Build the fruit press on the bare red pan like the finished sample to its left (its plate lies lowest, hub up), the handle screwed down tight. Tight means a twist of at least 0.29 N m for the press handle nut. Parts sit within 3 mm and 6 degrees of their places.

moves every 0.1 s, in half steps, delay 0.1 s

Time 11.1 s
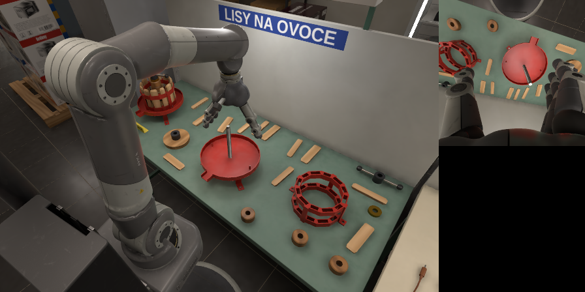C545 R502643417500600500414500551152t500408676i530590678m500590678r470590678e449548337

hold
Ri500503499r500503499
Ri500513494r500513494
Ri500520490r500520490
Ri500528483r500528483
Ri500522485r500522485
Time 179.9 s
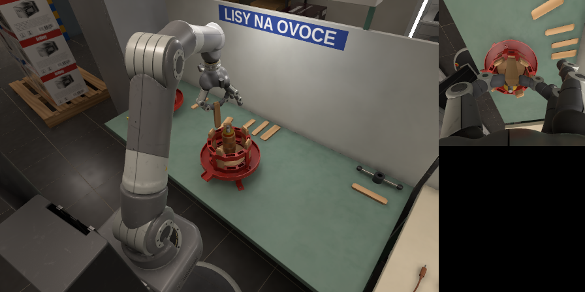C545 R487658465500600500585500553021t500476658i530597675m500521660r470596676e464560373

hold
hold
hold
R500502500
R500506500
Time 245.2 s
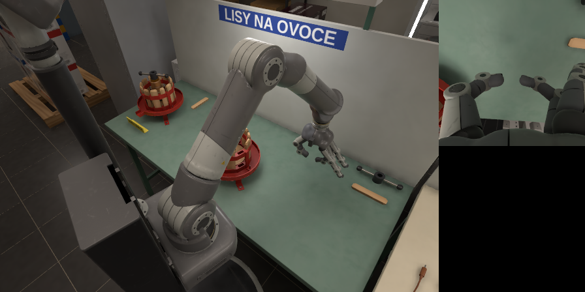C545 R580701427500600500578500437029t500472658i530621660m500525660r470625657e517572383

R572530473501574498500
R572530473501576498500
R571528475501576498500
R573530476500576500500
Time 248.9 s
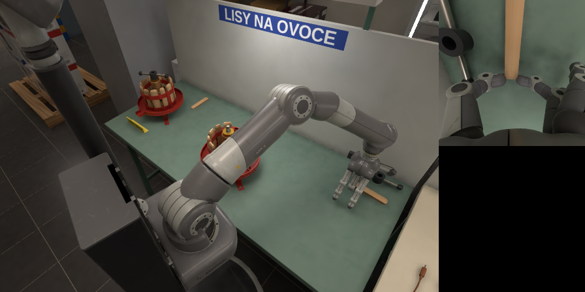C545 R625725411500600500432500426018t500477658i530615665m500519660r470615665e541606393

R534422470
R545422456500500500500
R558430446
R564448441
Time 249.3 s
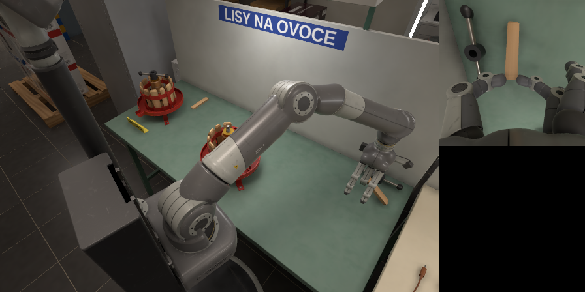C545 R630711406500600499432500427018t500477658i530609668m500519661r470610668e542602388

R564470441
R556486448
R543498458
R529504472
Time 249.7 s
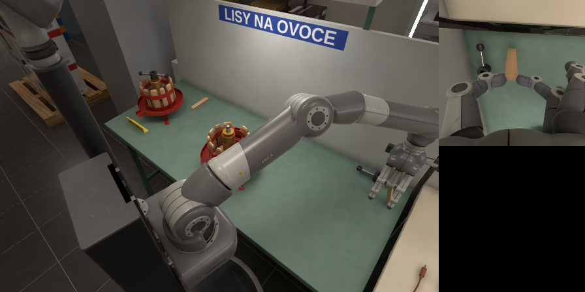C545 R645700392500600500432500427018t500477658i530609668m500519661r470610668e550608379

R518504484
R508504493
hold
hold
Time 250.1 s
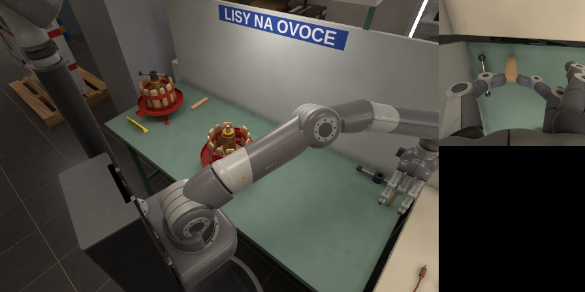C545 R650700387500600500432500427018t500477658i530609668m500519660r470610668e554612375

R499512502t500502499i500500501m500497498
R499520502t500501500m500499500
R499522502t500499500i500499500m500501500
R499520502i500499500
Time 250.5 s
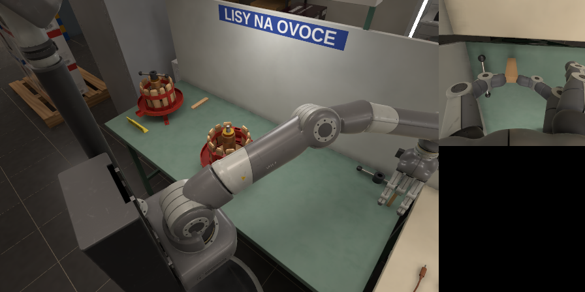C545 R650702387501600500432500427020t500477658i530610668m500520660r470610668e554612375

R498510503
R495494503500498500500
R489482507500496500500
R482474514500494500500m500497500
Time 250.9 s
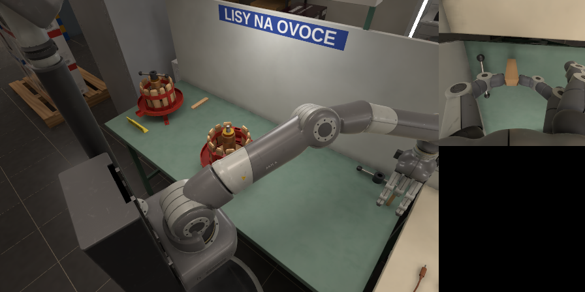C545 R649703388500600500433500426023t500475658i530609668m500522661r470610668e553612376

R456468537500484500500
R426466559500474500500m500497499
R411464570499470502500t500502499m500497498e434420532
R411466570499470502500m500496498
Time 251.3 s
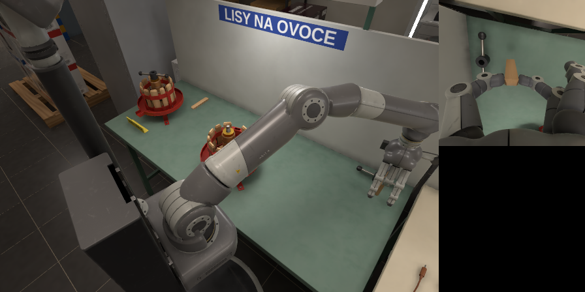C545 R637696397501600500444501417023t500475658i530609668m500521661r470610668e545601381

R414468567499470502500
R413466569499470502500
R411464570499470502500t500503499
R414466567499470502500m500496498
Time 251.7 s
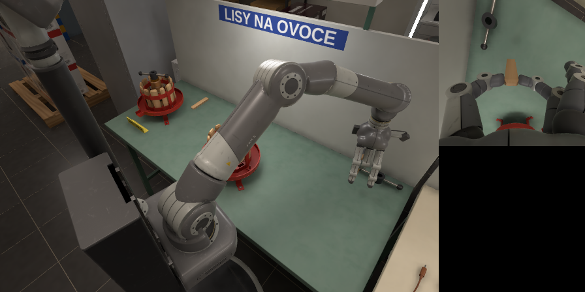C545 R618688413501600500465500406022t500475658i530609668m500521661r470610668e531586386

R414468567499470502500
R413468569500470503500
R413466569500470503500t500503499m500495498
R416466568500470500500
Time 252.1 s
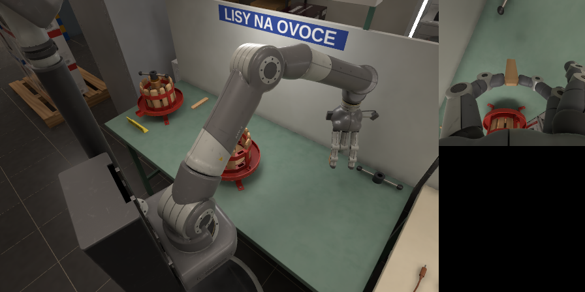C545 R599681428500600500487500401022t500475658i530609668m500521661r470610668e517576388

R414468570500470500500
R413468569499470502500t500504499
R414466567499470502500
R414468567500470503500
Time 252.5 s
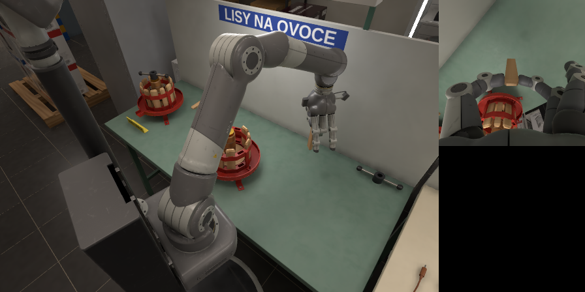C545 R579674443501600499511499401022t500476658i530609668m500521661r470610668e506570389

R414468567500470503500m500494498
R414466567500470500500m500494497
R413466569500470500500
R413468569499470502500
